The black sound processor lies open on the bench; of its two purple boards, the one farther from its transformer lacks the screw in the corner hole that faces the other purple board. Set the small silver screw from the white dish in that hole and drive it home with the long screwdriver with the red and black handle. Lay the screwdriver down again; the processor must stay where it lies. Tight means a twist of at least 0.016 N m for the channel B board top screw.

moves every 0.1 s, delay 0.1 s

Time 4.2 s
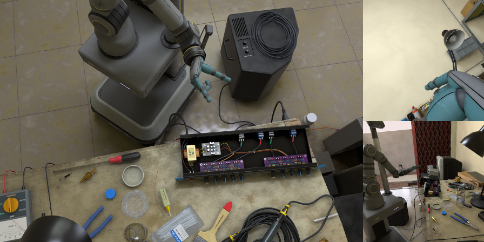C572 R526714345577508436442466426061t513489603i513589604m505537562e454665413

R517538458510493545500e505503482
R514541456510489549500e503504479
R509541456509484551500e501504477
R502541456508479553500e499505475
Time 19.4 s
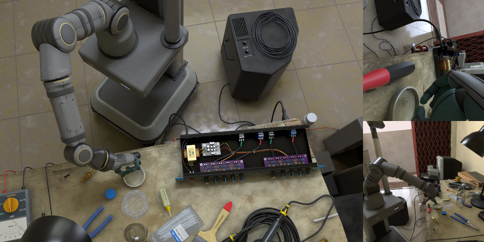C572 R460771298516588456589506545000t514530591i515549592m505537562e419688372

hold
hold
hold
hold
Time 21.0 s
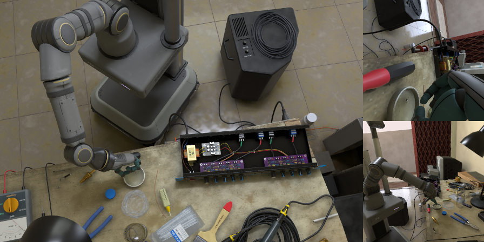C572 R460771298516588456589506545000t514530591i515549592m505537562e419688372

hold
hold
hold
hold
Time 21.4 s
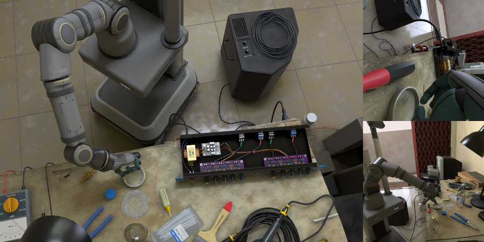C572 R460771298516588456589506545000t514530591i515549592m505537562e419688372

hold
hold
hold
hold
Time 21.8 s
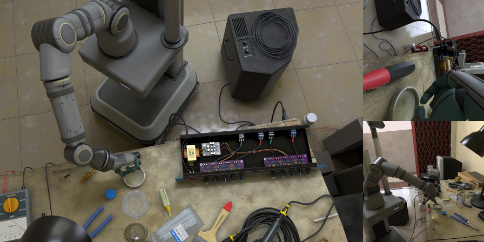C572 R460771298516588456589506545000t514530591i515549592m505537562e419688372

hold
hold
hold
hold
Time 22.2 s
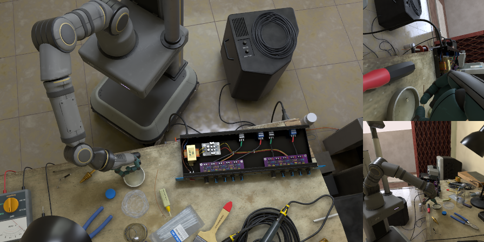C572 R460771298516588456589506545000t514530591i515549592m505537562e419688372

hold
hold
hold
hold
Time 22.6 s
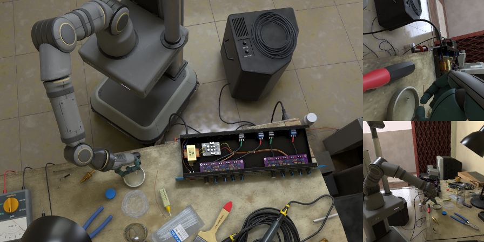C572 R460771298516588456589506545000t514530591i515549592m505537562e419688372

hold
hold
hold
hold
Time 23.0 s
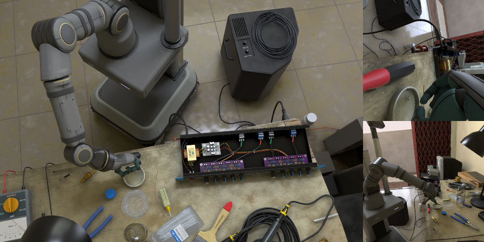C572 R460771298516588456589506545000t514530591i515549592m505537562e419688372

hold
hold
hold
hold
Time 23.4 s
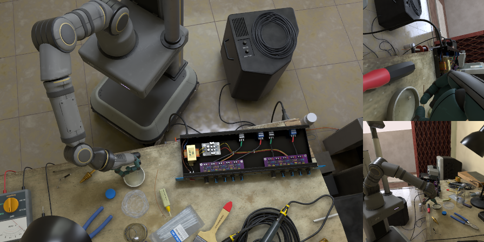C572 R460771298516588456589506545000t514530591i515549592m505537562e419688372

hold
hold
hold
hold
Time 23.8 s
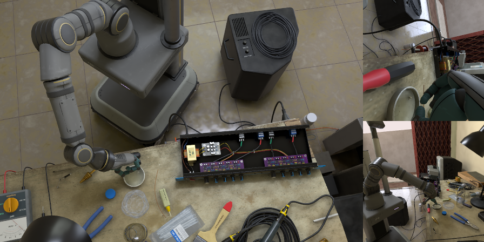C572 R460771298516588456589506545000t514530591i515549592m505537562e419688372

hold
hold
hold
hold
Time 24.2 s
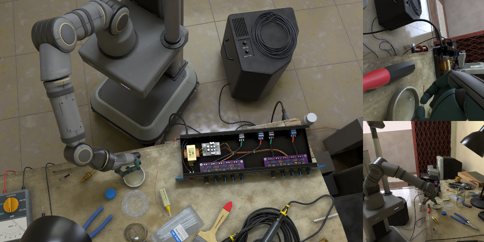C572 R460771298516588456589506545000t514530591i515549592m505537562e419688372

hold
hold
hold
hold
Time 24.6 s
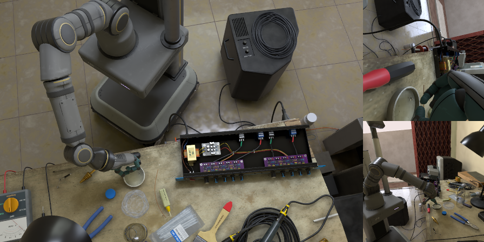C572 R460771298516588456589506545000t514530591i515549592m505537562e419688372

hold
hold
hold
hold
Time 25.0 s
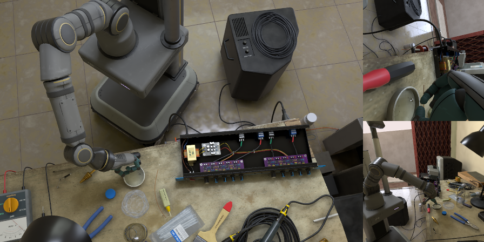C572 R460771298516588456589506545000t514530591i515549592m505537562e419688372

hold
hold
hold
hold
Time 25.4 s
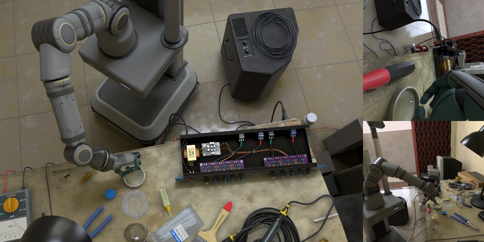C572 R460771298516588456589506545000t514530591i515549592m505537562e419688372

hold
hold
hold
hold
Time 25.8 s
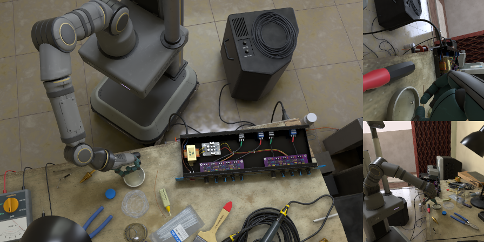C572 R460771298516588456589506545000t514530591i515549592m505537562e419688372

hold
R500499501501504500500
R501498500502508500500
R502498500504514500500
R502498500506518501500
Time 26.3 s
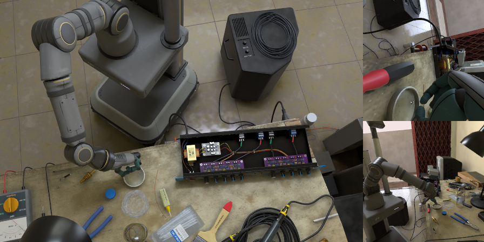C572 R460771298515589456591506542000t514530591i515549592m505537562e420688372

R502497500507521501500
R503497500507523501500
R502497499507523501500
R503498499507523501500
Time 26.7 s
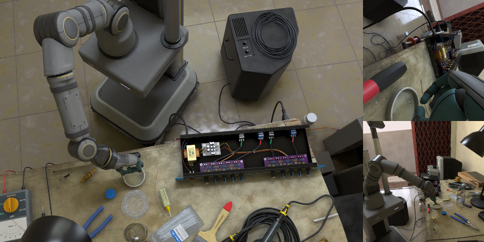C572 R461770298505592460597505522000t514530591i515549592m505537562e422685374

R503498499507523501500
R503498499507524501500
R503498499507523501500
R502497499507523501500
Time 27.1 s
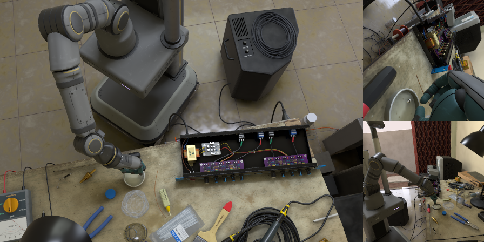C572 R461770298494595468600505496000t514530591i515549592m505537562e426681376

R502497499507523501500
R502497499506523501500
R502498498506523501500
R502498498507523501500
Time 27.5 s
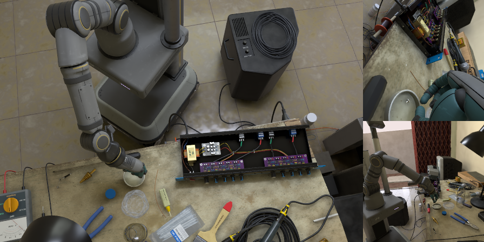C572 R462770298487596477596507474000t514530591i515549592m505537562e431679377

R502498498507523500500
R502498498507524500500
R502498499506523500500
R502499499506523499500
